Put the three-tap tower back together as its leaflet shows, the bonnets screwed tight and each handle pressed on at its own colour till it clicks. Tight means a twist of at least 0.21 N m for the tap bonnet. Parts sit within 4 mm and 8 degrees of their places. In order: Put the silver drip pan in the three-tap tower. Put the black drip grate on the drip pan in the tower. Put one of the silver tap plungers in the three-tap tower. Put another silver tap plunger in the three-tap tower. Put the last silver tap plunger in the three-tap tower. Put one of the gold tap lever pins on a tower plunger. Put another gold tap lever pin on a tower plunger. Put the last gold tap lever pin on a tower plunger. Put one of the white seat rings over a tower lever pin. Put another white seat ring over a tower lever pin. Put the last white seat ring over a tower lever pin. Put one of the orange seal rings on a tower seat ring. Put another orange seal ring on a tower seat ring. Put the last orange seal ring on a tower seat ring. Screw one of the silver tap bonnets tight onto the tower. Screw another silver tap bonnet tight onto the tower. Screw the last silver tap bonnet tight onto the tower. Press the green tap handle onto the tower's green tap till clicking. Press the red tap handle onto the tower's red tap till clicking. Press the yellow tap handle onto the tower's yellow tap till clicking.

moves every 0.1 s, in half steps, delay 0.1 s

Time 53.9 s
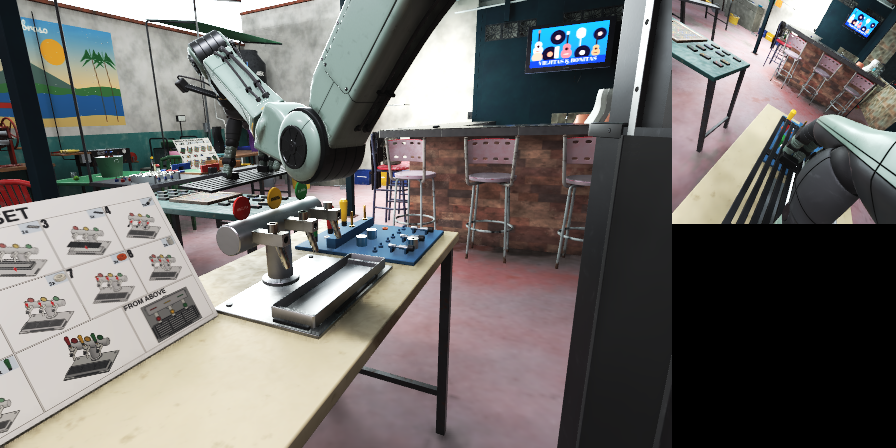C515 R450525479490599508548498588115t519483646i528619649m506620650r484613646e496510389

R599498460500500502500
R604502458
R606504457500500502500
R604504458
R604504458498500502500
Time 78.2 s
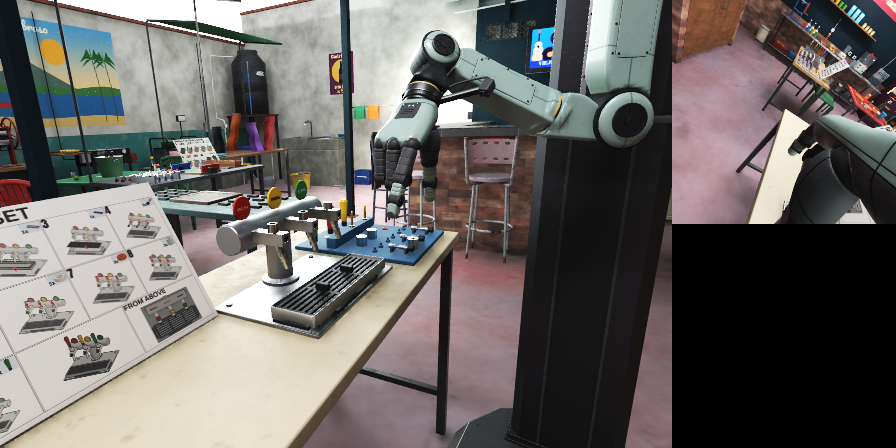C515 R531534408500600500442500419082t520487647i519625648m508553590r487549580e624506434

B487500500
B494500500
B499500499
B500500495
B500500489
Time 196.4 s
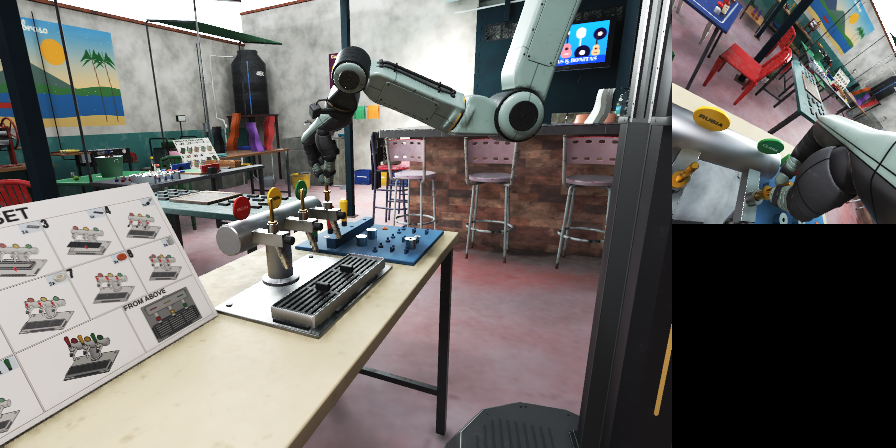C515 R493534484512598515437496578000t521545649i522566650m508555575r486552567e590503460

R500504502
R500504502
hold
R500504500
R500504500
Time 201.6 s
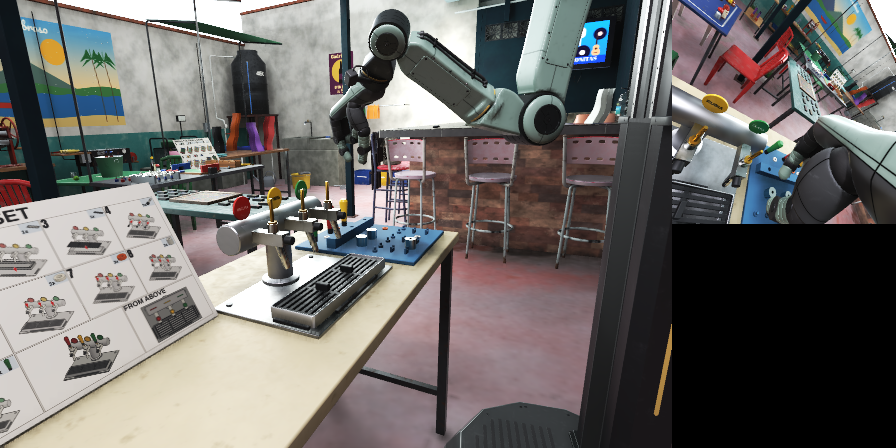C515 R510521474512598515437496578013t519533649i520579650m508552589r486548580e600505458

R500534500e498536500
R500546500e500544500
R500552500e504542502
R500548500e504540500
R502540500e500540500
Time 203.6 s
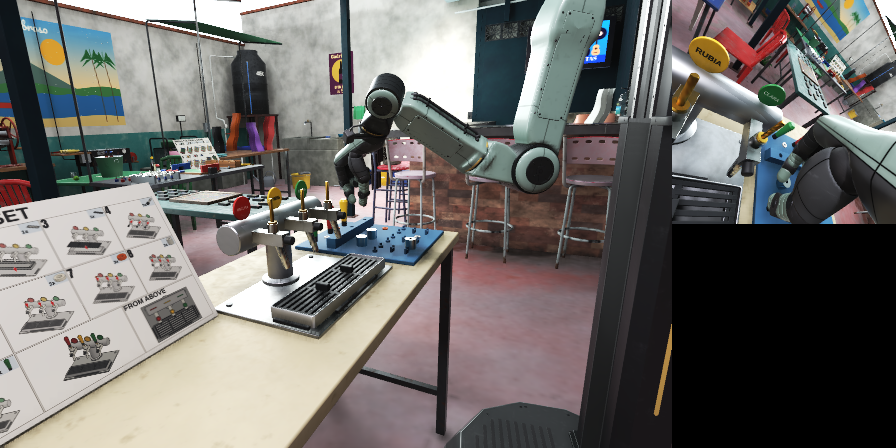C515 R511548487514598512444498583006t519538649i521573650m508552589r486548580e601530460

R508518600498526504500t500504500i500494500
R504522600498530504500t500505500i500494500
R502526602501532506500t500505500i501494500
R500526602501534506500t500505500i501495500
R500526600501534508500t500505500
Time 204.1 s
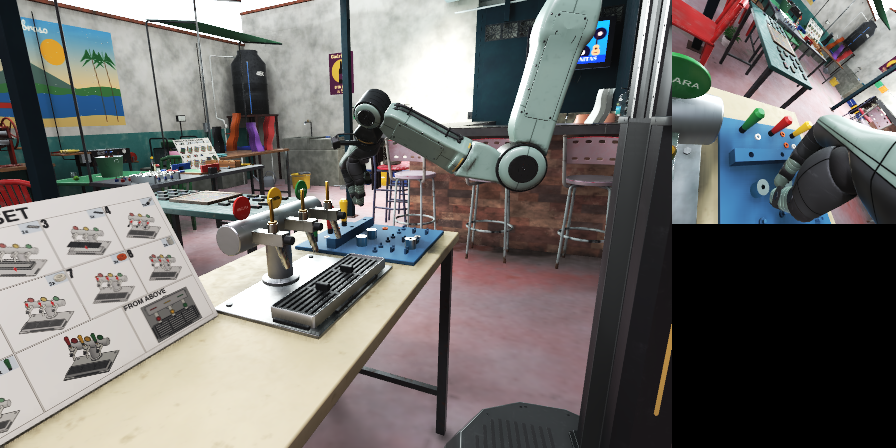C515 R513554514512599506468499595000t520545649i522565651m508552589r486548580e598529465

R500526599501534508500t500501499i500497499
R500526599501534506500t500505499i500496499m500500498r500501498
R500526600501536506500
R500526600501536508500t500506499i500497499m500500496r500500497
R500528600501534508500r500500497
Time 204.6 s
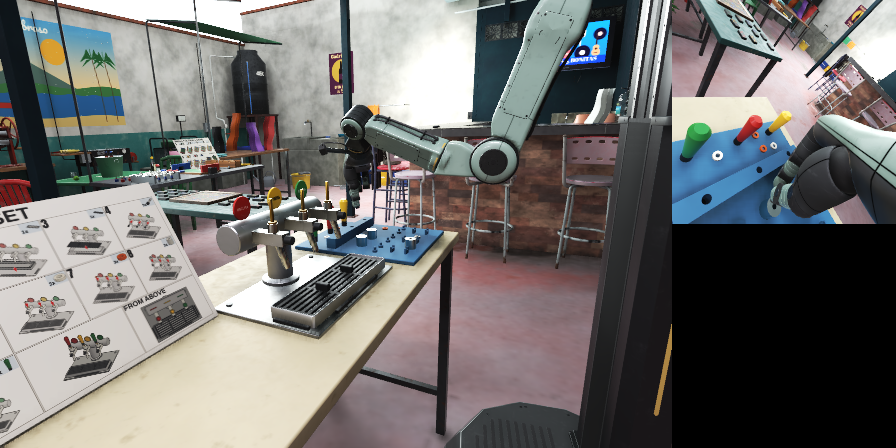C515 R513561541508600500501500600000t519547649i522562650m508552587r486549578e589527474

R500528599503532506500i501496499m500500497
R500528597503530506500i501495499r500501498
R497530593503528506500t501503499i501496499
R498534581503522506500r500500499
R500536562502516504500
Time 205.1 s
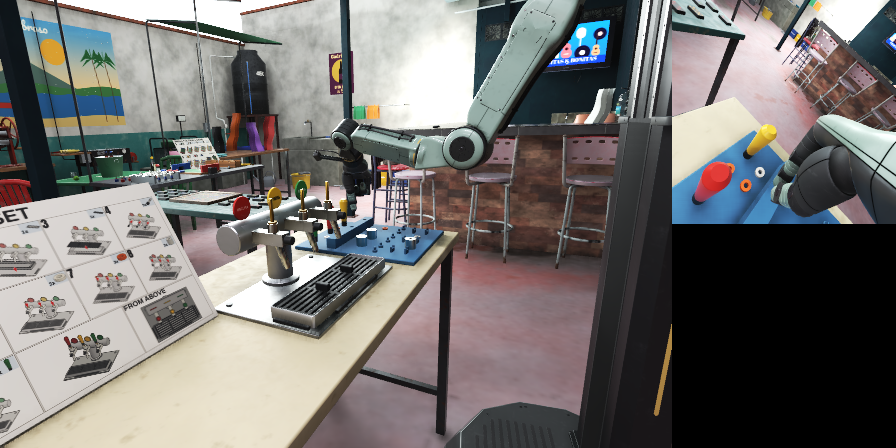C515 R512570567502600499529501596000t519548649i523563651m508552584r486550574e578520487

R500536538502510504500
R498534520504506502500
R499530508
R498524502
R500514500500500502500t500503498
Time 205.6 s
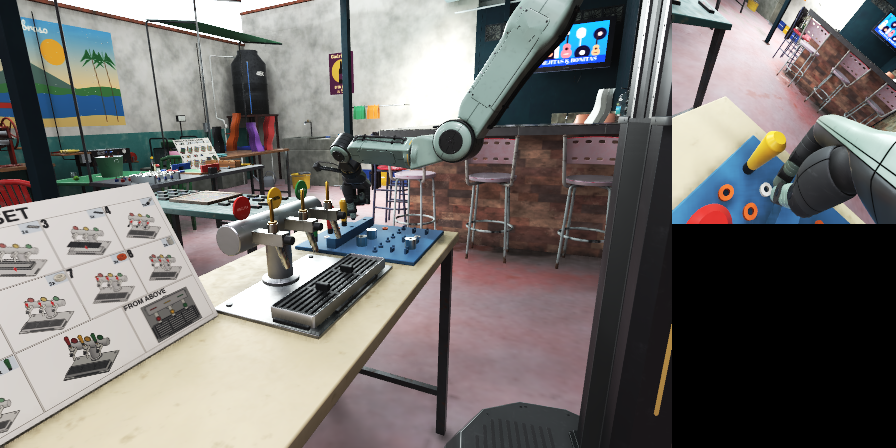C515 R512579575501600500536500593000t519547649i523563651m508552584r486549574e574516494

R500504498i500497499
hold
Rm500500499
Ri501498499
R500508502m500500499r500500499
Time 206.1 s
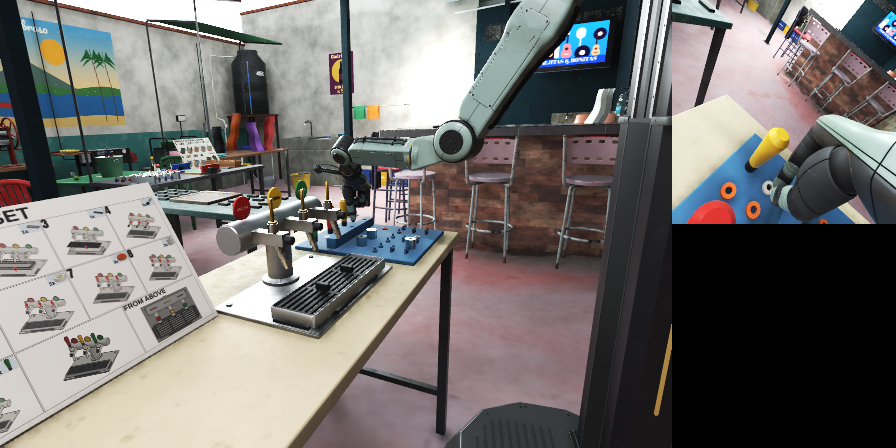C515 R512580575500600500536500593000t519546648i523561650m508552583r486549574e574516493

R500514502t500504499i501500500
R498518502i500501500r500501500
R498518502502500500500t500504499m500500501r500500501
R500516500
R500510500i500501500
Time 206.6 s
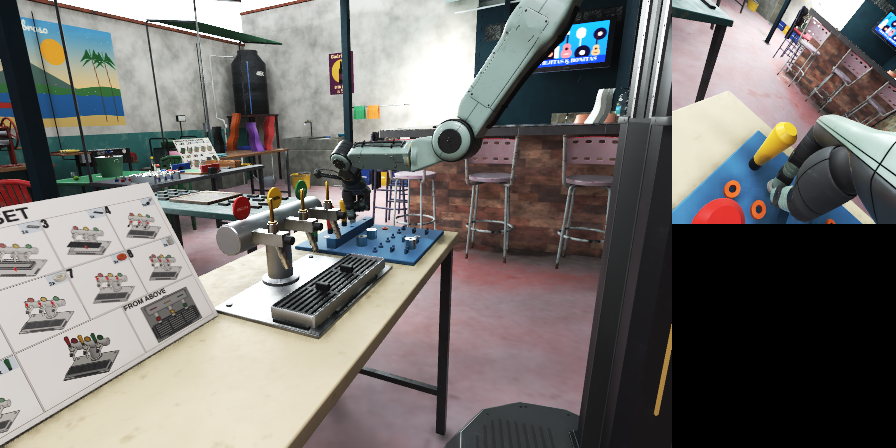C515 R512585575500600500536500593000t519545649i523560650m508552583r486550574e573516494

R500506500
Ri500502500r500500501
Rt500503498
hold
Rt500504498
Rt500504499r500500499
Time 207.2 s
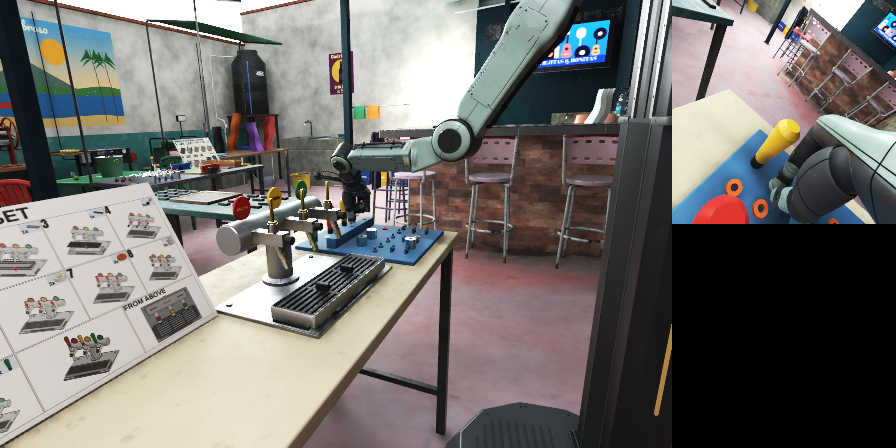C515 R512585575500600501536499593000t519544648i524559650m508552584r486549575e573516494

R500502500i500502500m500500499
R500504500498500500500
Rr500500499
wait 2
R502504504
R505504508
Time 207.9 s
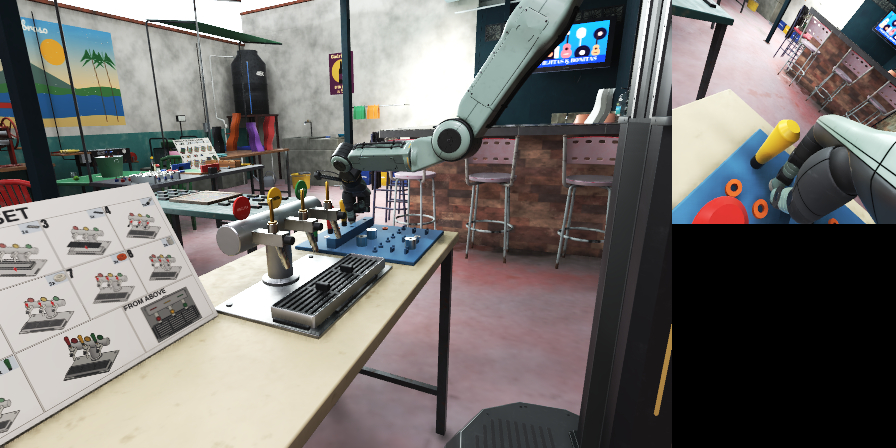C515 R512586576500600500536500593000t519544648i524559649m508552583r486549573e573515494

R507504511
R507504513t500504499i500504501
R507506513
R507506513
R509506513
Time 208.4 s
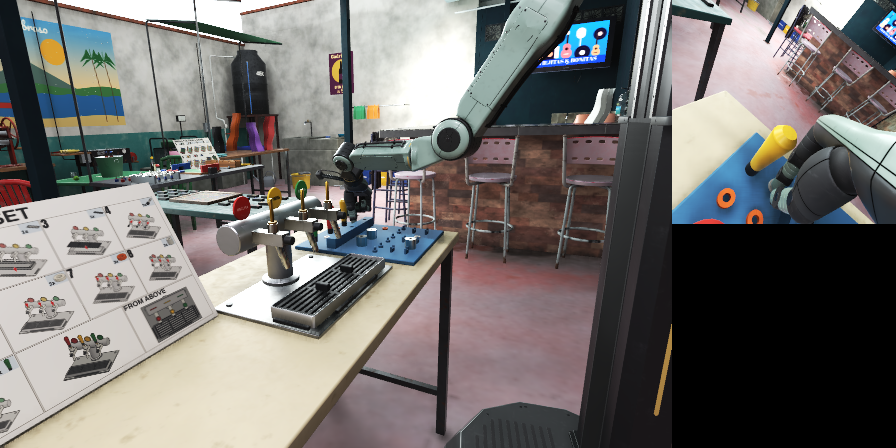C515 R514586579500600500536500593000t519544648i524558649m508552583r487549573e573515496

R509506513
R509506513t500503498
R507506513i500505501
R507506511i500505501
R507506509
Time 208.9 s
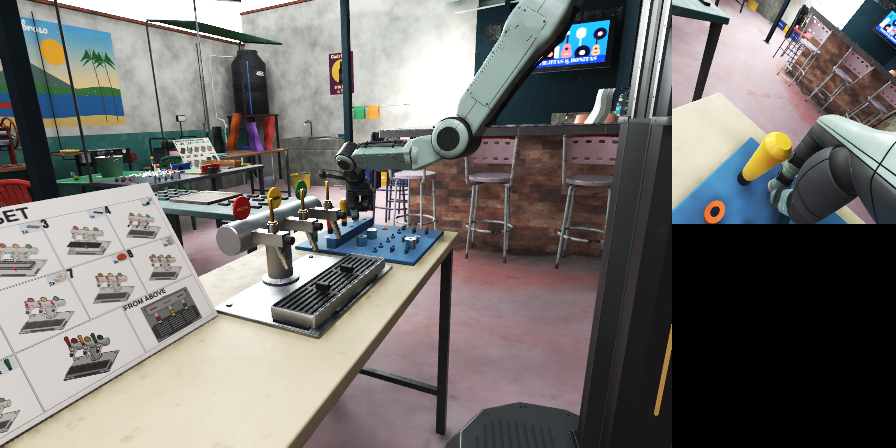C515 R515586582500600500536500593000t519543648i524557649m508552583r487549573e574515497

R505506506
hold
Ri500506501
hold
hold
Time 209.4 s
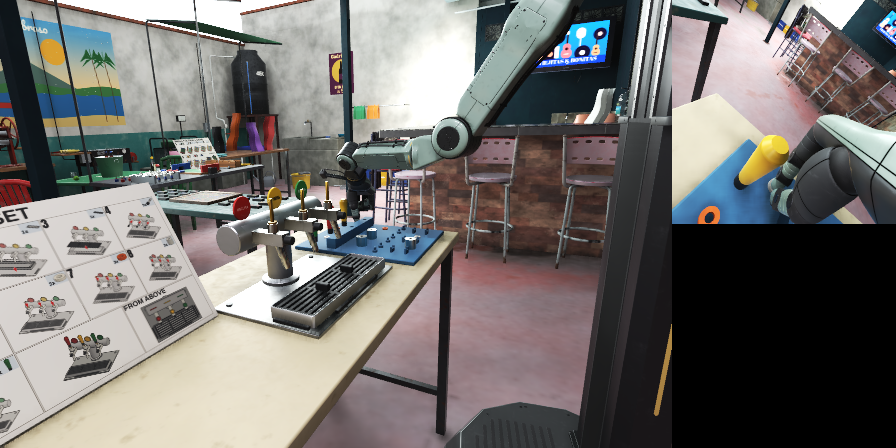C515 R516586583500600500536500593000t519543648i525558649m508552583r487549573e574514498

R500500502
R500492502
R500480502
R500470500
R500466500
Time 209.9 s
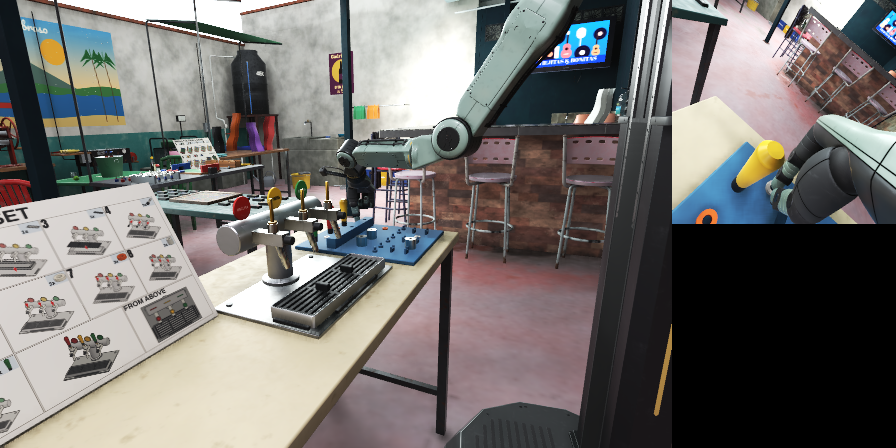C515 R516583583500600500536500593000t519544647i525559650m508552583r486549573e574515498

R500464500
R500466502
R500472502i499504500
R500484500
hold
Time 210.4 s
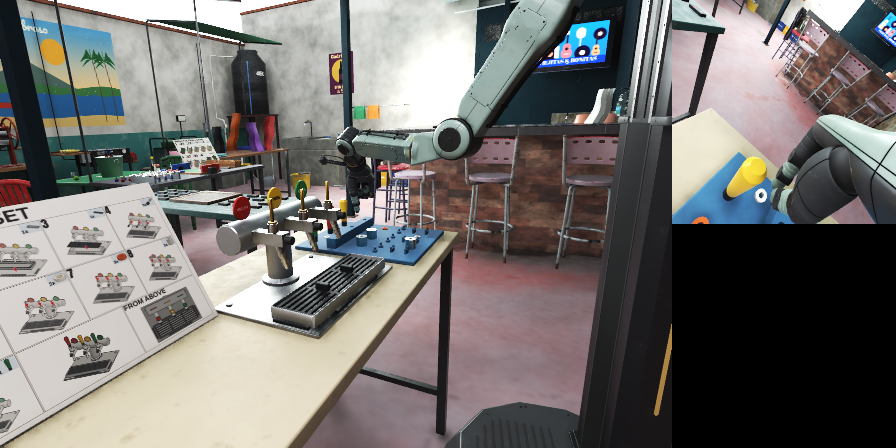C515 R516574584500600500536500593000t519544647i524559649m508552583r487549573e575515497

hold
R498500500
R498496498500498500500t500504499i500503500
R495474490500490498500
R490450481502482496500
R485430471502474496500
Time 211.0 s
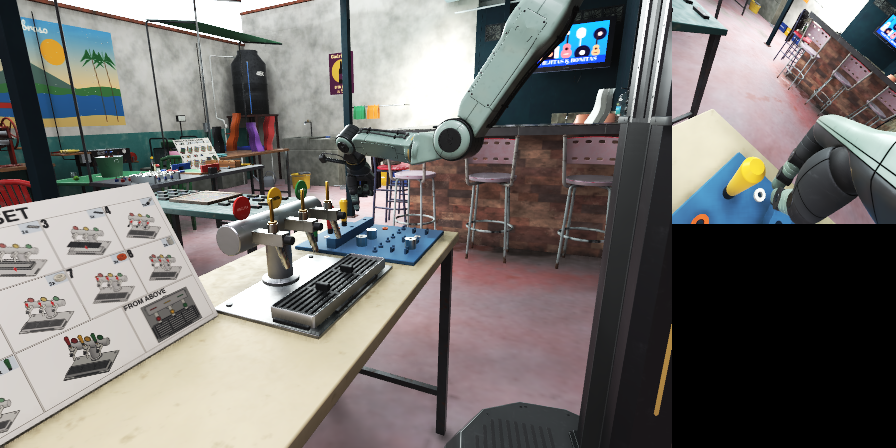C515 R516573583500600499534500594000t519544647i524559649m508552583r486549573e575516497

R483420466501468494500
R483426466501466494500
R483440470501464494500
R484460476504464496500
R486478481506464497500
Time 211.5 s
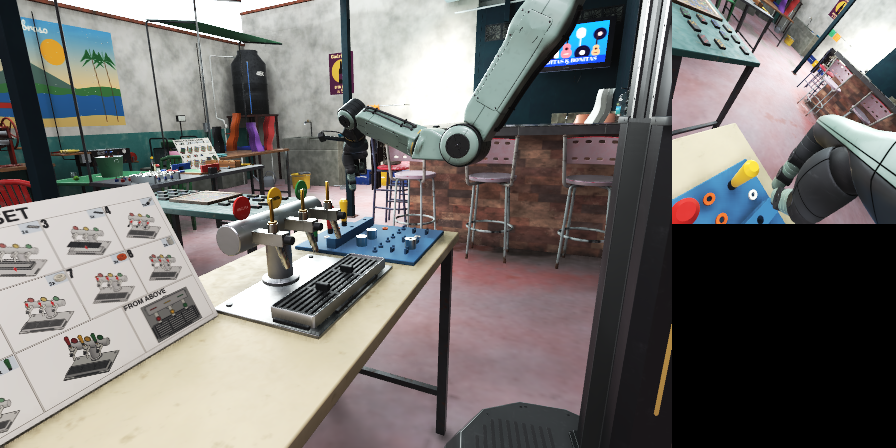C515 R512554575505600503507497600000t519544647i524559649m508552583r487549573e578519491

R488492483508464497500
R490498485508464497500
R490500485508464497500
R490502485508464499500
R491500487508464499500
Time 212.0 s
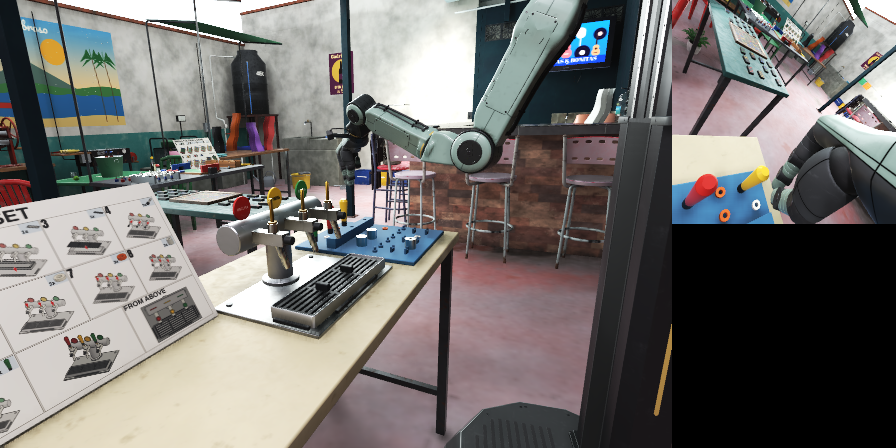C515 R508550570506599512469490595000t519544647i524559649m508552583r486549573e583522486

R491500487508466499500
R488500485508466499500
R490502485508464497500
R491500487508464497500
R491500487506464499500
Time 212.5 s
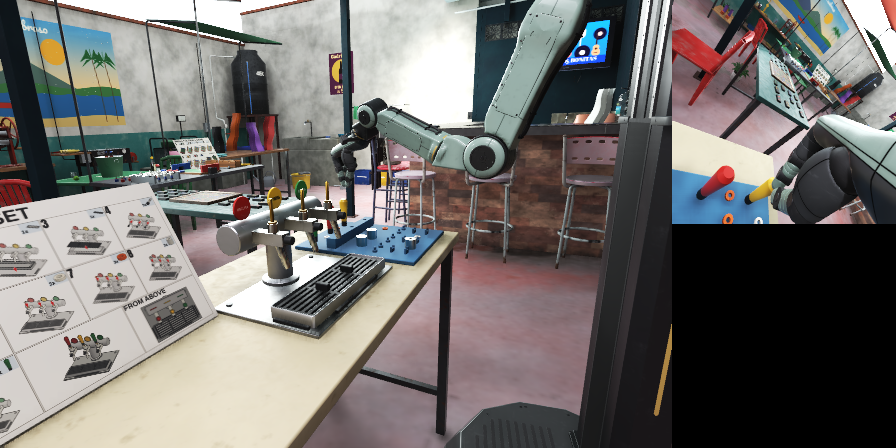C515 R505550566503598522439485578000t519544647i524559649m508552583r486549573e590525483

R491500487506464499500
R491500487508464499500
R490500485508464499500
R490500485508466499500
R491500487508466497500i500503500
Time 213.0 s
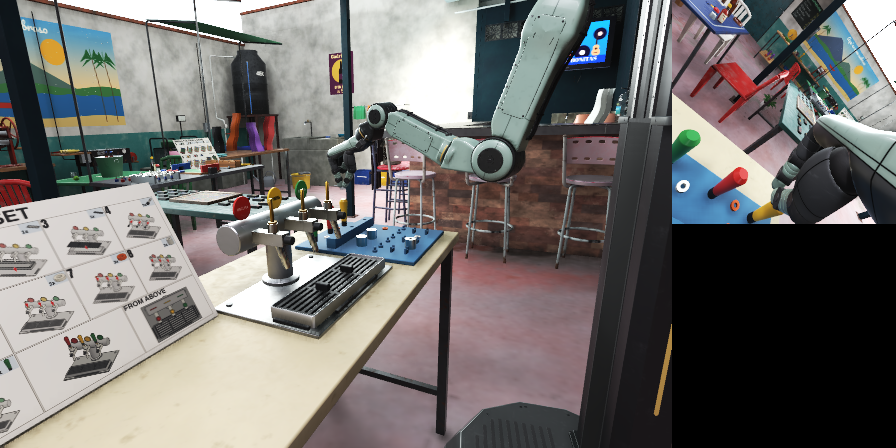C515 R502549563496596529416481551000t519544647i524559649m508552583r486549573e594527481

R491502487508464497500i500503500
R491502487506464499500i500503500
R491500487506464499500i500503500
R491500487508464497500i500503500
R493500489508464497500
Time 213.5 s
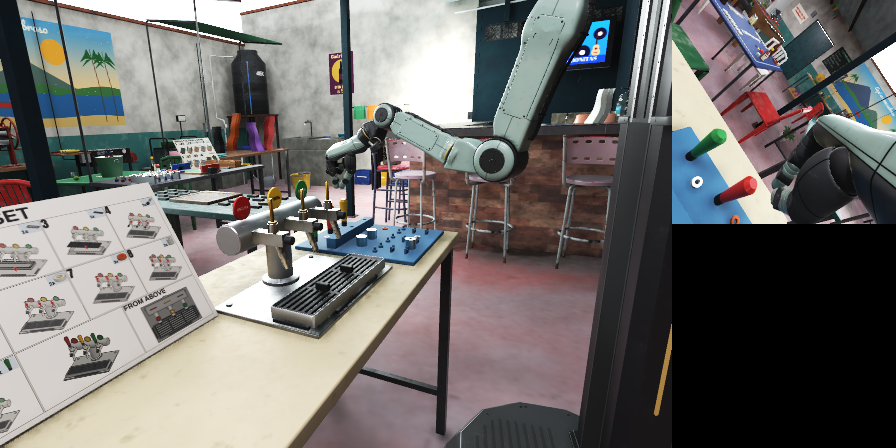C515 R499549559487594533404480518000t519544647i524559649m508552583r487549573e595527482

R491500489508464497500
R491500487506464497500
R491500487506464497500
R491500489508464499500
R491500489508464497500
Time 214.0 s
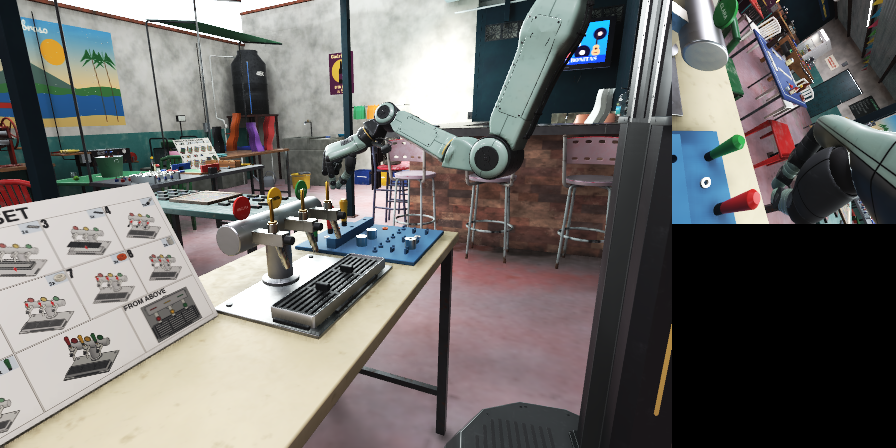C515 R496549556478591534403483483000t519544647i524559649m508552583r486549573e594526486

R491502489506466497500
R491506489506466497500
R491512489506464499500
R493528489506464501500
R493544489504464502500
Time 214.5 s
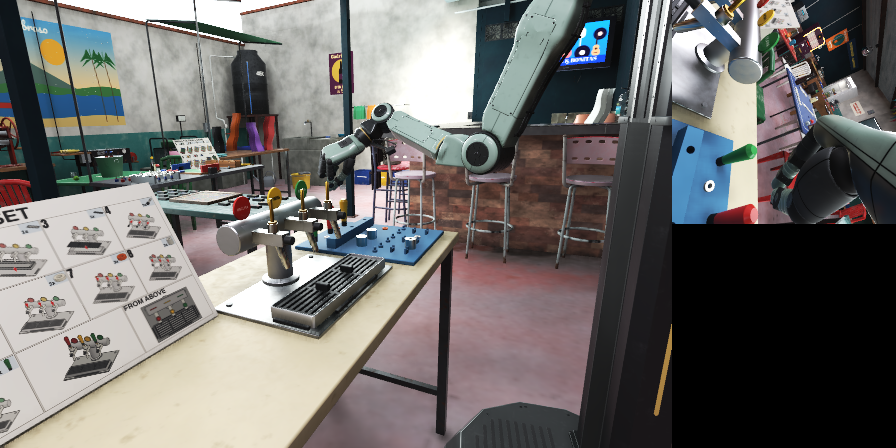C515 R494550553469589532412487454000t519544647i524559649m508552583r486549573e591523491

R493562491504464504500
R493574493503466506500
R495574492503470506500
R495566494502476504500
R498556496502484502500
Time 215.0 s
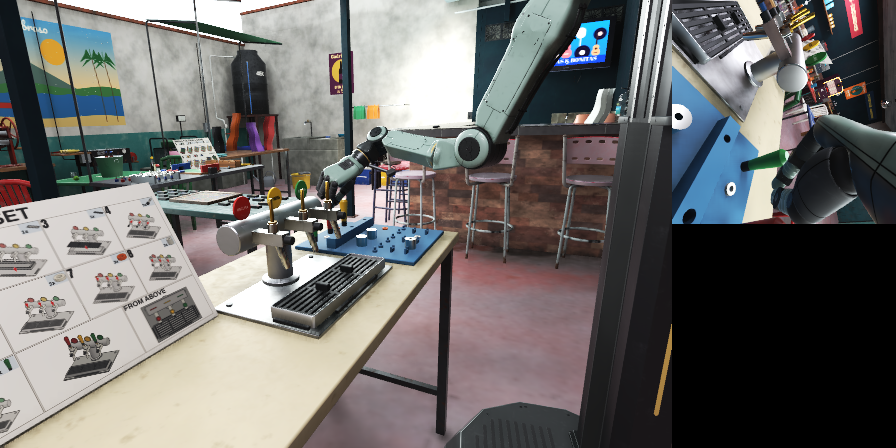C515 R491568549455586523435486425000t519544647i524559649m508552583r487549573e588521496

R500548496500490500500
R500538498
R500526500
R502514500
hold
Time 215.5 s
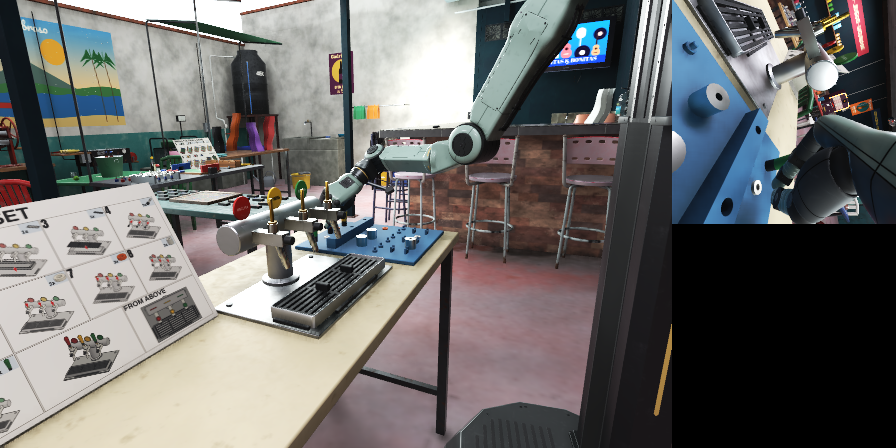C515 R490580549453586519442486420000t519544647i524559649m508552583r486549573e585518500

R500500500
hold
R500502500
R498508498
R496514498
R496518498502500502500
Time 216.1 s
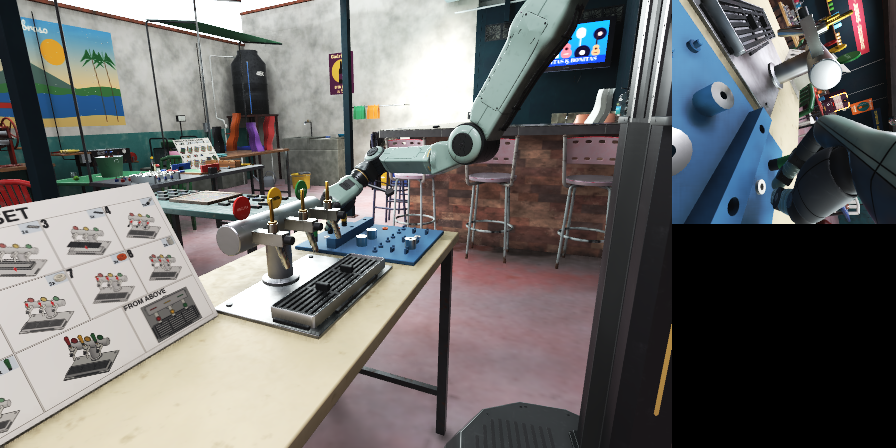C515 R490581549453586519442486420000t519544647i524559649m508552583r486549573e585518500

R498518500
R500516500
R500510500
R500506500
hold
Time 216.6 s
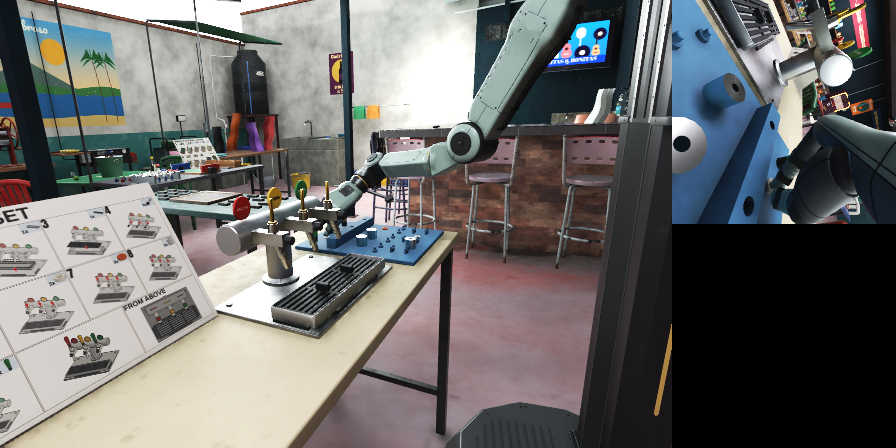C515 R490585549452585520442486420000t519544647i524559649m508552583r486549573e584518500

hold
R502504500
R506504501
R510506501498500498500
R512506501
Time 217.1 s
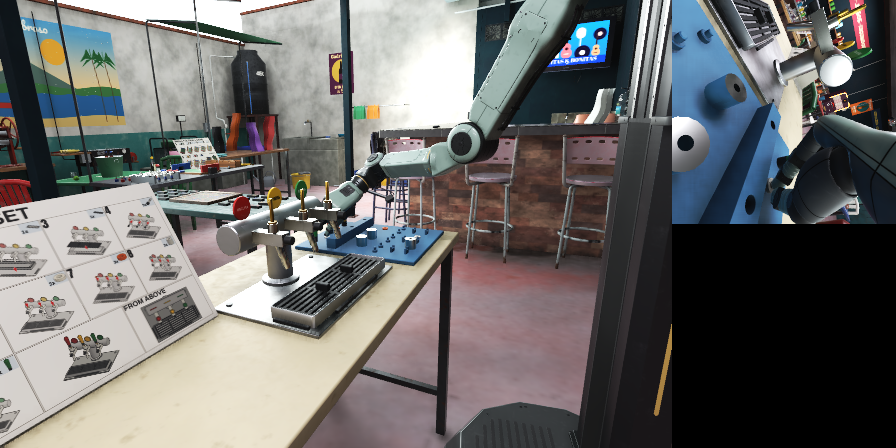C515 R490585549452585520442486420000t519544647i524559650m508552583r486549573e585518500

R510506501
R508506501
R506506501
hold
Rt500503500
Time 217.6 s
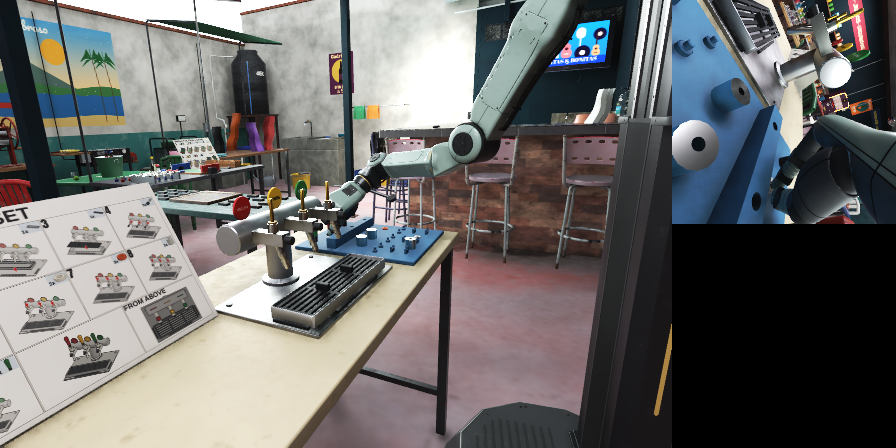C515 R492585549452586519442486420000t519545647i524560650m508552583r487549573e586518500

hold
hold
R502500500
R502492500
R502480500500502498500
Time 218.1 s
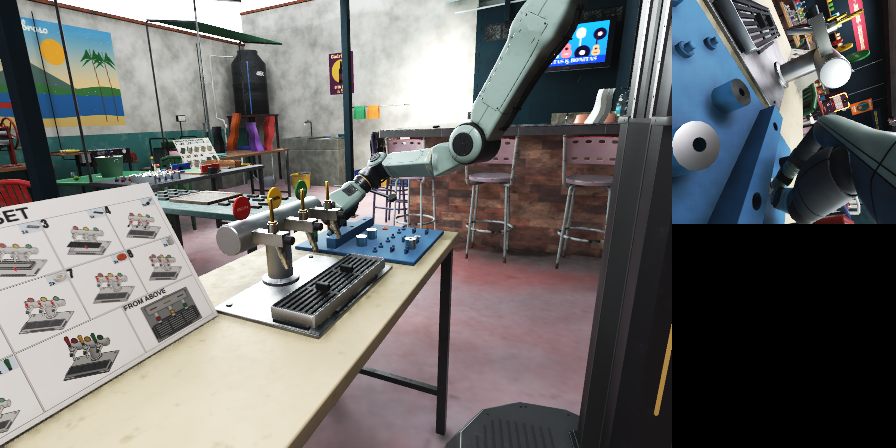C515 R492585549452586519442486420000t519545648i524559650m508552583r487549573e586518500

R502472500
R500468500
R498464500
R498466500
R500472500
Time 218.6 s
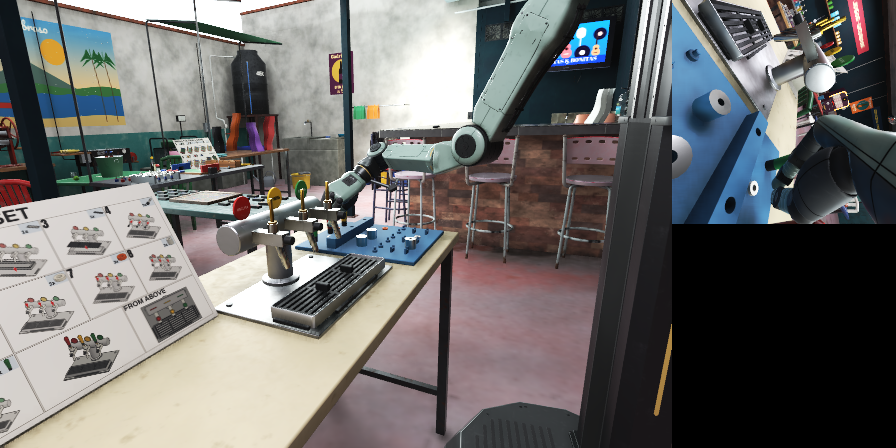C515 R493577549453586520441486420000t519545648i524559650m508552583r487549573e587519499

R500484500
hold
hold
hold
R504476496500508496500
R505450489499516490500
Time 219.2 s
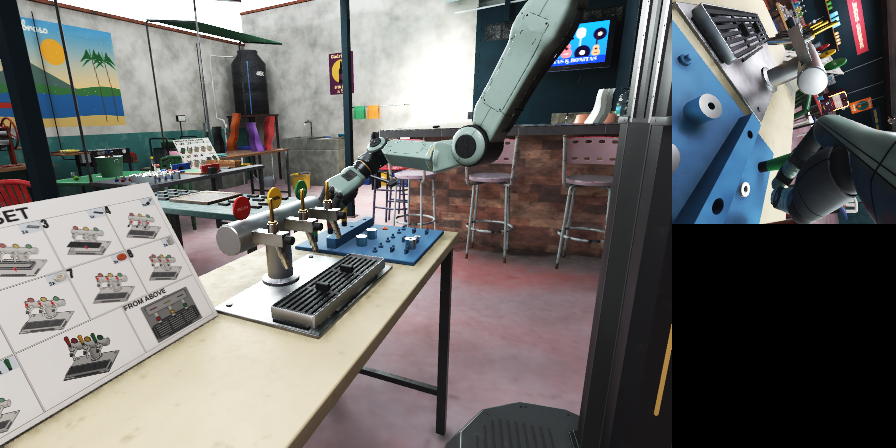C515 R492574549453586520441486420000t519545648i524559650m508552583r487549573e587520498

R506430483498520484500
R506420483498524482500
R506424495498528480500
R505438510496530478500
R501458534494530480500
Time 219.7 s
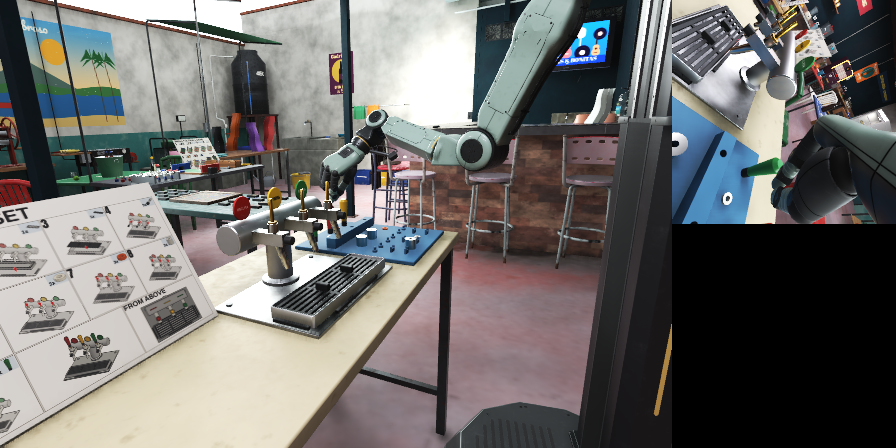C515 R495556547471592527425495434000t519545648i524559650m508552583r486549573e588522493

R499480552494530480500
R499496566492530481500
R499506572492528481500
R499516566492528481500
R500526556492530483500
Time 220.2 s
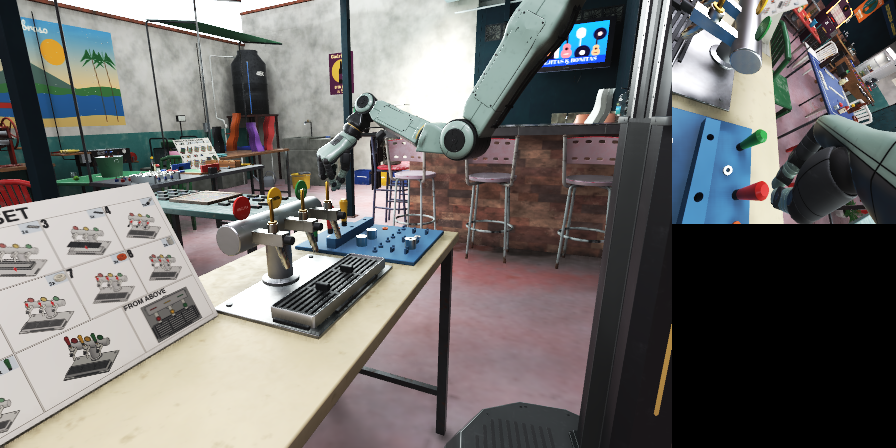C515 R496551559494597525411506456000t518545648i524559650m508552583r486549573e579515503

R500538542490530483500
R501546530488530483500
R500554524488528485500
R502558518489528487500
R501556514491524489500
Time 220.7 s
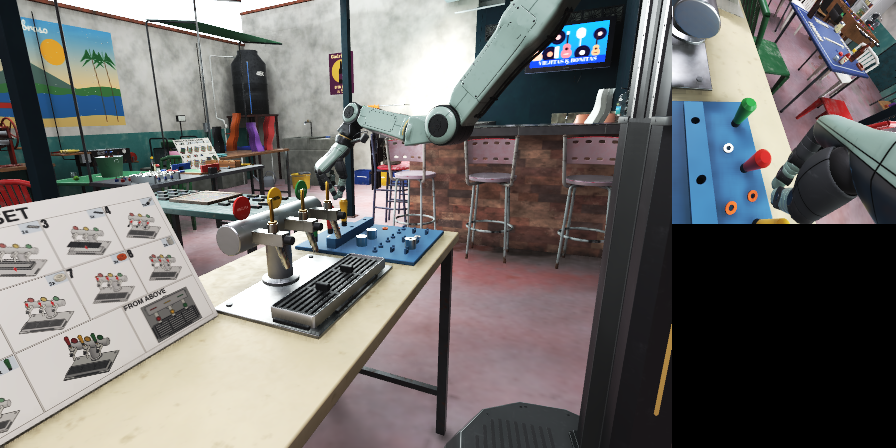C515 R497562572518598511404520483000t518545648i524559650m508552583r486549573e572506511

R501554512493518491500
R501548508495512494500
R502544504500508496500
R502536500
R500526498
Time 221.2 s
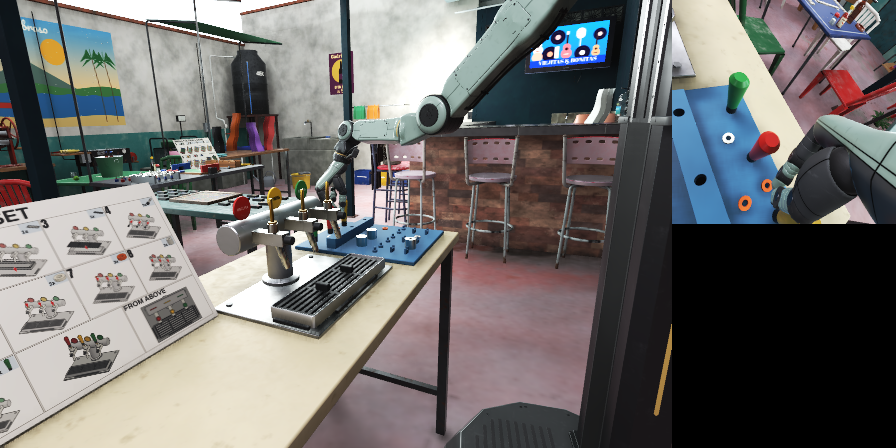C515 R498576574528596501404528497000t518545648i524559650m508552583r486549573e568500516

R498512500
hold
R500500500
hold
hold
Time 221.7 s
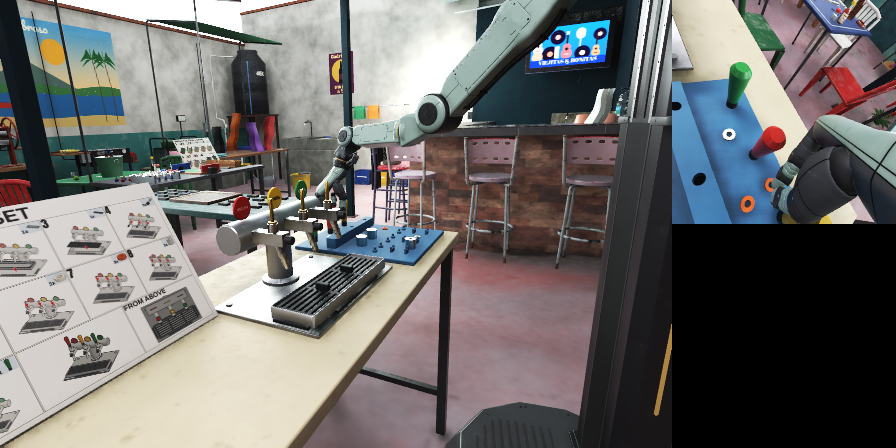C515 R498580574528596501404528498000t518545648i524559650m508552583r486549573e567500516

hold
R498508500
R496516502498500500500
R494520503
R496520502
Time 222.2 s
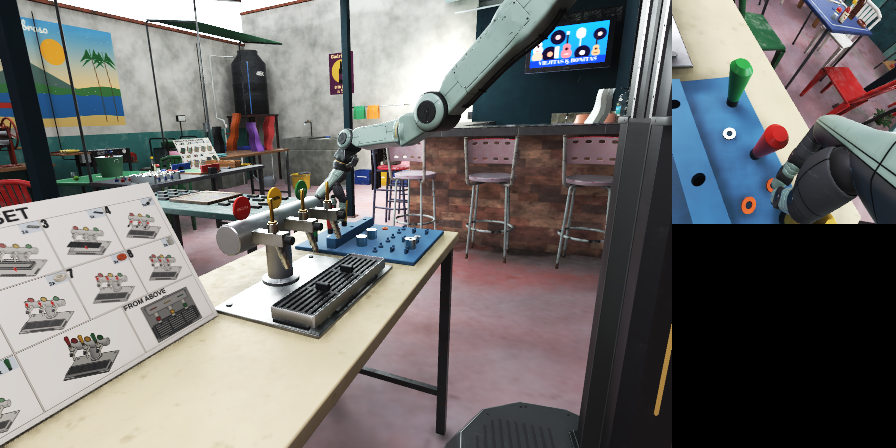C515 R498582574528596501404528497000t518545648i524559650m508552583r487549573e567498517

R498516500500500502500
R500512498
R500506500
hold
hold
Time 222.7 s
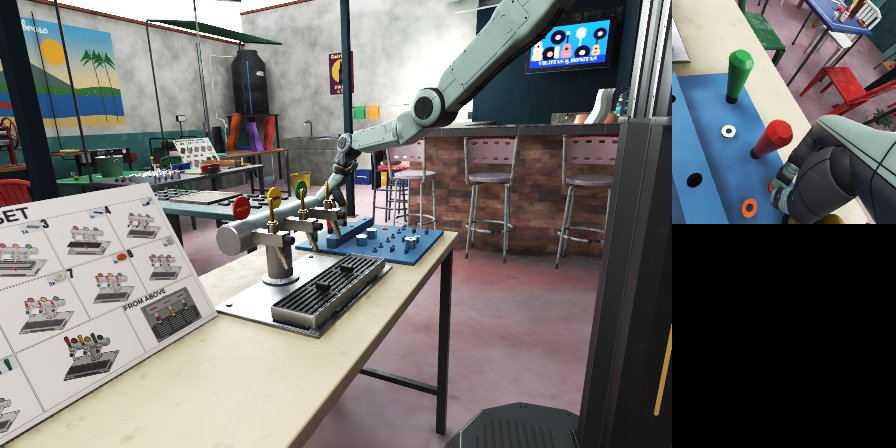C515 R497585575527596500404527497000t518544648i525559649m508552583r486549573e565496519

R502506500
R502508500i499504501
hold
R502508500
Rt500503499i500505501
R502508500502500498500i500505501
Ri500505501
hold
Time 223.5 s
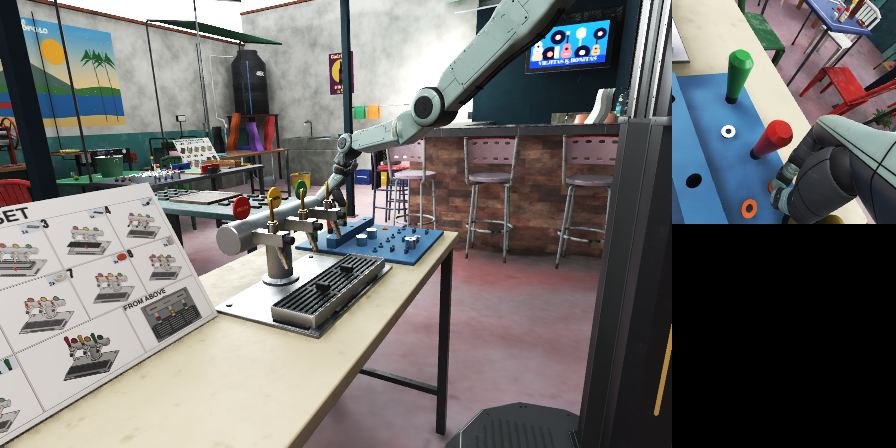C515 R497585575527596501404527497000t518544648i525558649m508552583r486549573e565496519

hold
R500508498t501503499i500506501
R498510496i500506501
R493510495t500503498i500506501
R491510493i500507501
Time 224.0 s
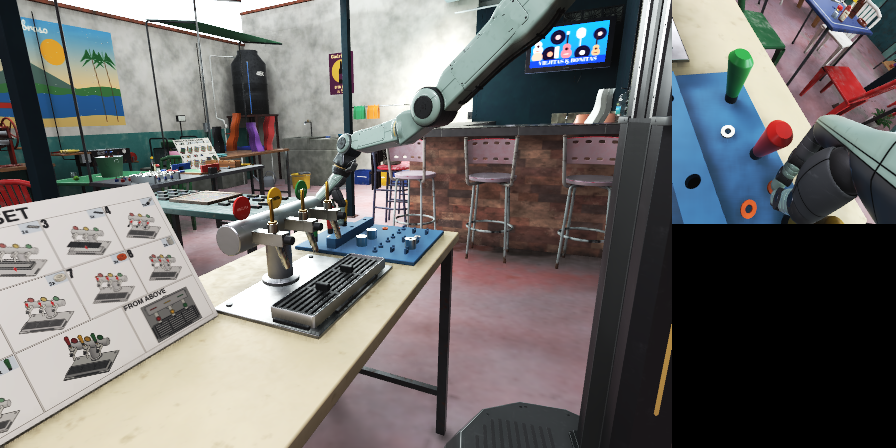C515 R497586575527596501404527498000t518543648i525557649m508552583r486549573e564495519

R491510493t500503499
R493512495i499508502
hold
hold
Ri500510502
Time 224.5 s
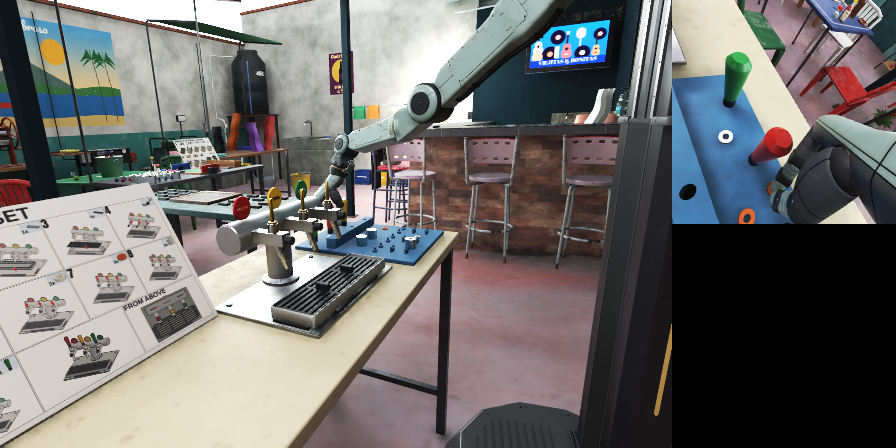C515 R495586574528596501404528498000t518541648i525555648m508552583r486549573e562493520

Ri500510502
R502510496i500510502
R502504496498498498500i500510502
R500496496t500503499i500510502
R500484498i500508502
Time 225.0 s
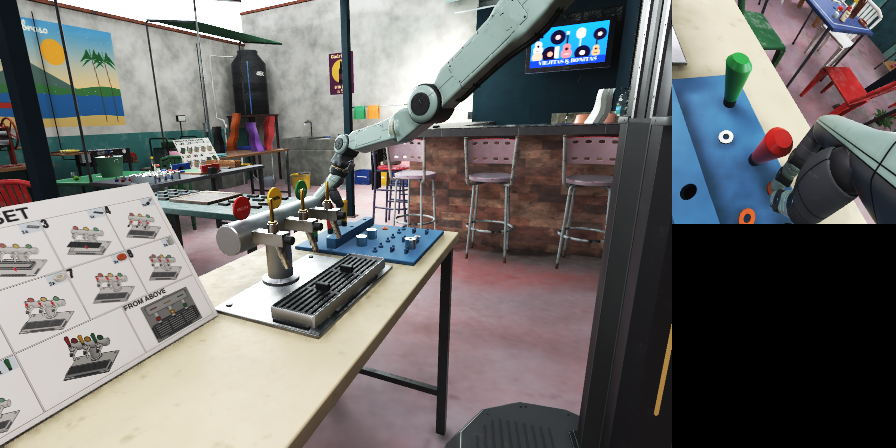C515 R495586573528596501404528497000t518542648i525557649m508552583r486549573e562493520

R500474498t500504498i500505500
R500466498t500504498i500502499m500501498r500501498
R500464498t501505499i500499499m500500497r500501497
R498466498m500500497r500501497
R498472500t500488502i498508502m500499509r500498508
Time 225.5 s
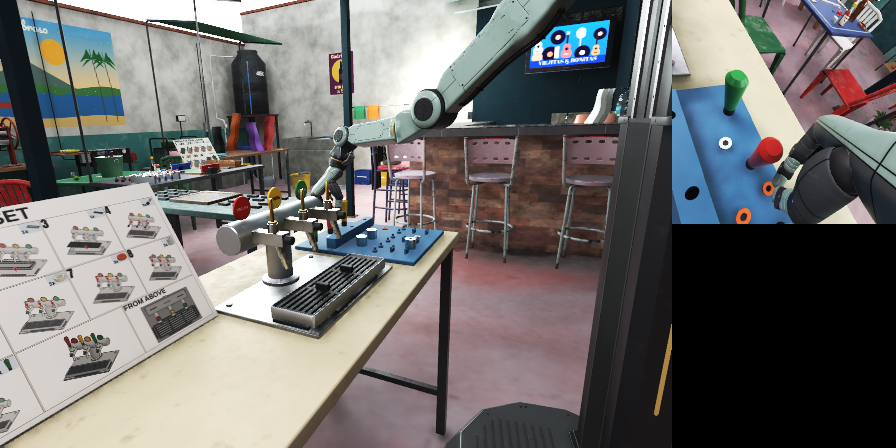C515 R495578573528596501404528496000t518547646i525562649m508553581r486550572e565497517

R500484500t500491502i498505501
R500494500t500495502i499502501
Rt501500501
Rt501502500i500497499
Rt500503500i499498499
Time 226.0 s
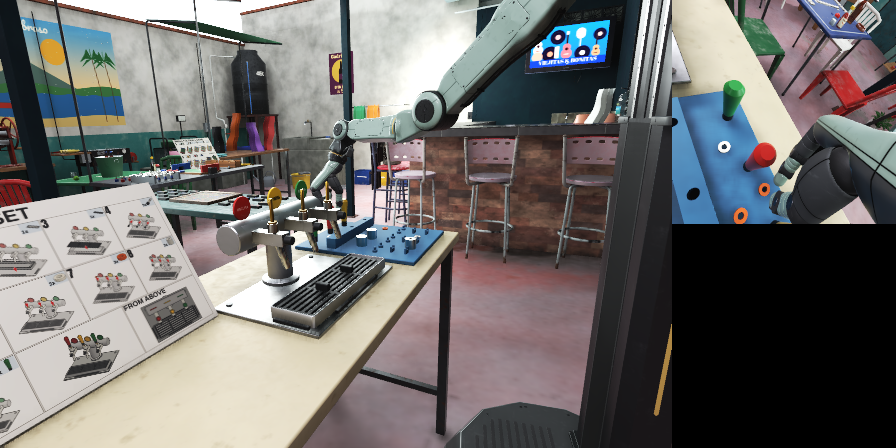C515 R494574573528596500404528496001t518539648i524567651m508552590r486548579e565498517

Rt500497502i498508502
Rt500483504i497529504
Rt500462502i497546500
Rt501457498i499543496
Rt501468496
